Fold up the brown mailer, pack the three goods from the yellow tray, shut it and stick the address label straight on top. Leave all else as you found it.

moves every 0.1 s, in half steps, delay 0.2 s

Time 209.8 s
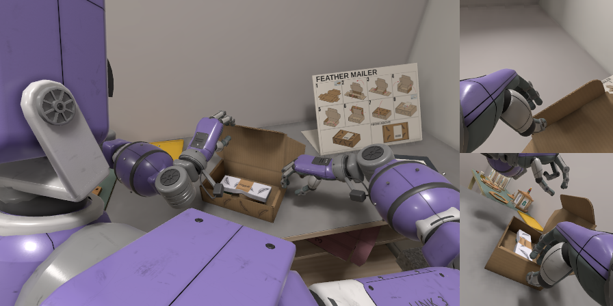C535 R536616372467592523426460554023t515527625i524566625m506564626r490540566e568574279 L492580390539542582484591461024t516471624i524432625m506433625r490460566e404581381

R513460482491552495500 L470506539474506487500t499506501r500500501e435486493
R512458486492550496500m500501500 L473504537476506486500e440484492
R512460490494550502500 L474506538476506486500
R515462496496552508500 L474506541477506488500
R518466503498550514500 L477504542477506488500
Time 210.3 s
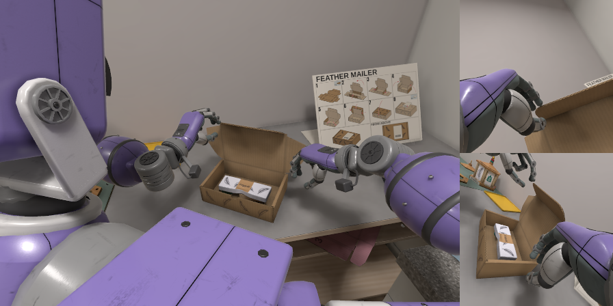C535 R540604368484595525455470584024t515527625i524566625m506566625r490540566e571561263 L483581398549552570491583445023t515471624i523433625m506434625r490460566e386579378

R522468511503548520500 L476506540476508486500
R522472515507544525500 L476506540476508486500
R523476520512540528500 L476506540476506489500
R523478525516538533500 L476506540476506489500
R522484528519536536500 L474506538476506486500e459474484
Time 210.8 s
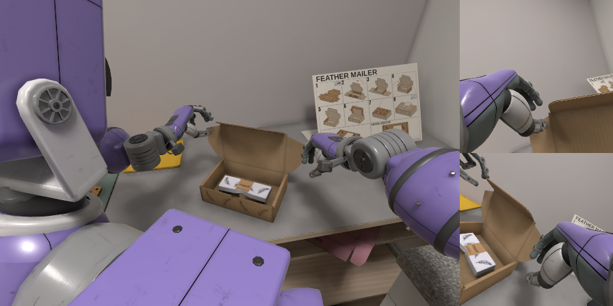C535 R545595369483593533498467594024t515527625i524566625m506567625r490540566e570558258 L477583408559559555496570429024t515473624i523433625m506434625r490460566e372575375

R521486529520534535500 L474506538476506486500
R521486529520532535500 L476506540477506488500
R521484532520534535500 L477508542477508488500
R521486532520534535500 L478508540476506486500
R511496532519532533500 L485514532477506488500
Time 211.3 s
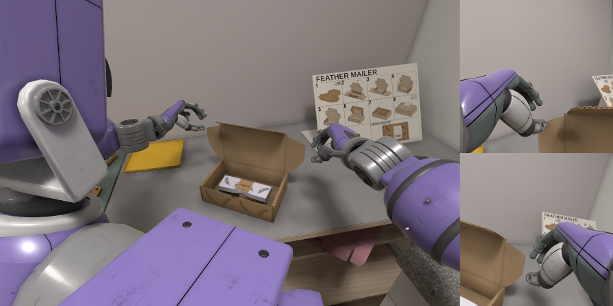C535 R550590377470579554537458583024t515527625i524566625m506567625r490540566e570562257 L471585418569562538499553416024t515473624i523433625m506434625r490460566e363570370

R499508534517530530500 L501524520483504491500
R494510528513522523500e494538525 L507524509488504494500
R496506514e497518512 L505514503
R500502503502504503500e500504503
hold
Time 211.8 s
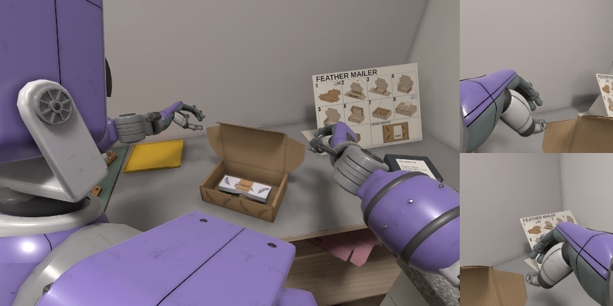C535 R551589386467561572568462563024t515527625i524566625m506567625r490540566e569572263 L469589424576560524499538408024t515473624i523433625m506434625r490460566e360569369

hold
hold
R485516507502498499500 L515516496500502500500
R471530515 L528532490502504499500
R464540519 L536540487
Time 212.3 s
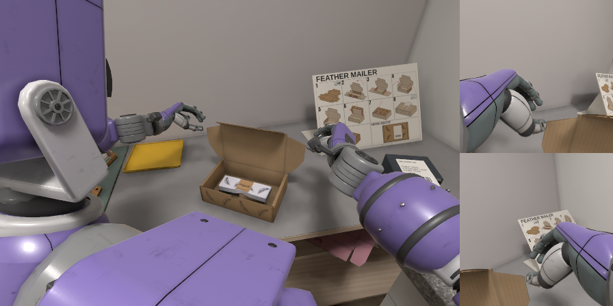C535 R551589386468560574569462561024t515527625i524566625m506567625r490540566e569572263 L469589424577560523499538407024t515473624i523433625m506434625r490460566e360569369

R467536516 L533536487
R479524509 L521522491
L509508495
R500500500
hold
